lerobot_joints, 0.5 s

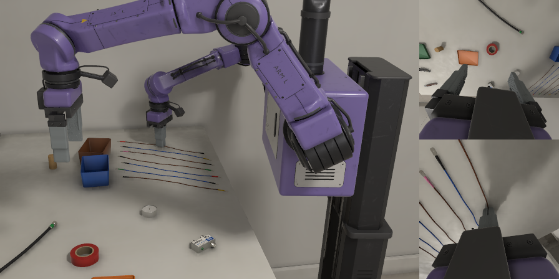R joints 130 79 32 105 -64 -86 72, 441 -441 16, -1 -2 -100, -42 -91 2, 1. L joints 151 1 6 76 23 -90 32, 566 218 282, 0 0 -100, 0 -100 0, 94. Torso joints 711. Base. Camera 310 1093 652, -2 -93 -38, -100 2 2
{"right_j1.pos": 130.5, "right_j2.pos": 79.5, "right_j3.pos": 32.3, "right_j4.pos": 105.4, "right_j5.pos": -63.8, "right_j6.pos": -85.9, "right_j7.pos": 72.2, "right_grip.pos": 1, "left_j1.pos": 151.0, "left_j2.pos": 0.9, "left_j3.pos": 5.7, "left_j4.pos": 75.6, "left_j5.pos": 23.0, "left_j6.pos": -90.1, "left_j7.pos": 32.1, "left_grip.pos": 100, "t1.pos": 710.7, "forward.pos": 0.0, "left.pos": 0.0, "turn_left.pos": 0.0}

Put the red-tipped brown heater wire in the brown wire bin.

{"right_j1.pos": 141.5, "right_j2.pos": 81.7, "right_j3.pos": 40.5, "right_j4.pos": 106.3, "right_j5.pos": -48.3, "right_j6.pos": -110.7, "right_j7.pos": 82.4, "right_grip.pos": 1, "left_j1.pos": 150.9, "left_j2.pos": 0.9, "left_j3.pos": 5.7, "left_j4.pos": 75.6, "left_j5.pos": 23.0, "left_j6.pos": -90.1, "left_j7.pos": 32.1, "left_grip.pos": 100, "t1.pos": 711.2, "forward.pos": 0.0, "left.pos": 0.0, "turn_left.pos": 0.0}
